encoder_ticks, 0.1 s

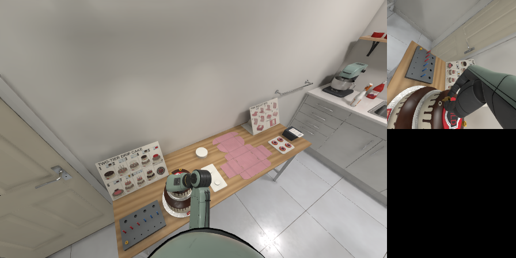R joints -9 -3 125 38 -100 -85, 436 185 1056, 33 6 -94, -19 98 0, 2, tips 20 40 148, 22 70 151, 8 53 83, -13 50 73. Torso joints 829. Base. Head 13 42. Camera 112 19 1816, 72 17 -67, 22 -97 0
1941,2009,3465,2482,912,1086,2,20,40,148,22,70,151,8,53,83,-13,50,73,829,0,0,2048,2194,2526

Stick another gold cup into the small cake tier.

1953,2010,3458,2486,910,1074,0,20,44,148,22,66,149,8,52,83,-13,49,73,829,0,0,2048,2194,2527
